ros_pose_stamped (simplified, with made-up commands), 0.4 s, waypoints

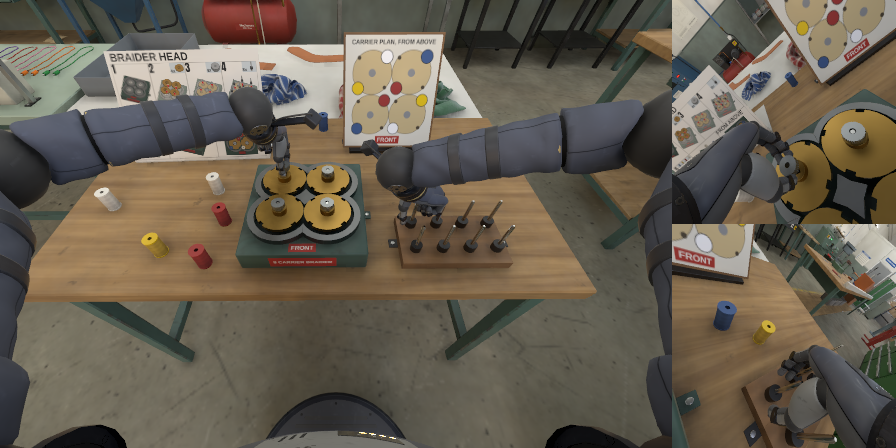R 548 -182 70, 0 0 -100, 53 -85 0, 44, tips 15 17 124, 24 76 126, 7 77 125, -10 41 66, -22 40 59. L 656 131 129, -1 0 -100, -100 -4 1, 20, tips 15 -27 124, 24 -63 126, 6 -61 125, -10 -43 56, -22 -42 51. Base. Head 0 52. Camera 126 0 568, 62 0 -78, 0 -100 0
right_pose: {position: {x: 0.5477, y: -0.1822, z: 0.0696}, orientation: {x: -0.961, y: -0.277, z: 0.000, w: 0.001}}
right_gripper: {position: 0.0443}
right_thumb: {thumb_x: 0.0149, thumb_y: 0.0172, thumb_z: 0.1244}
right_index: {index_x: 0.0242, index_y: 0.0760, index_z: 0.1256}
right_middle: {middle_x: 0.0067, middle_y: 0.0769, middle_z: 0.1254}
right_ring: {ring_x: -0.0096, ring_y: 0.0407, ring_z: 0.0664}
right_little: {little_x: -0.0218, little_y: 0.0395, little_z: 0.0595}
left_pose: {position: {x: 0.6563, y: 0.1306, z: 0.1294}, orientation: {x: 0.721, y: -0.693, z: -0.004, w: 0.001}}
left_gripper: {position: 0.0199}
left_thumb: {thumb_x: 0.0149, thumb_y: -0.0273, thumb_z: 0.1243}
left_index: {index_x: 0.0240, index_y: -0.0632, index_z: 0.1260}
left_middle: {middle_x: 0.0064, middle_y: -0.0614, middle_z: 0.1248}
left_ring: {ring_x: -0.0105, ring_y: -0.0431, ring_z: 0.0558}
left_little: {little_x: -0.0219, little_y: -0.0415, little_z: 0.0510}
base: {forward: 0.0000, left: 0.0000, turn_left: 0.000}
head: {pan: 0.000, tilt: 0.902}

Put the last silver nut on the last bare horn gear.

right_pose: {position: {x: 0.5476, y: -0.1821, z: 0.0697}, orientation: {x: -0.961, y: -0.277, z: 0.000, w: 0.001}}
right_gripper: {position: 0.0445}
right_thumb: {thumb_x: 0.0143, thumb_y: 0.0166, thumb_z: 0.1247}
right_middle: {middle_x: 0.0066, middle_y: 0.0767, middle_z: 0.1254}
right_ring: {ring_x: -0.0096, ring_y: 0.0407, ring_z: 0.0665}
right_little: {little_x: -0.0217, little_y: 0.0395, little_z: 0.0596}
left_pose: {position: {x: 0.6570, y: 0.1352, z: 0.1261}, orientation: {x: 0.721, y: -0.693, z: 0.002, w: 0.001}}
left_gripper: {position: 0.0051}
left_thumb: {thumb_x: 0.0179, thumb_y: -0.0541, thumb_z: 0.1152}
left_index: {index_x: 0.0213, index_y: -0.0472, index_z: 0.1206}
left_middle: {middle_x: 0.0052, middle_y: -0.0507, middle_z: 0.1198}
left_ring: {ring_x: -0.0107, ring_y: -0.0434, ring_z: 0.0555}
left_little: {little_x: -0.0214, little_y: -0.0410, little_z: 0.0515}
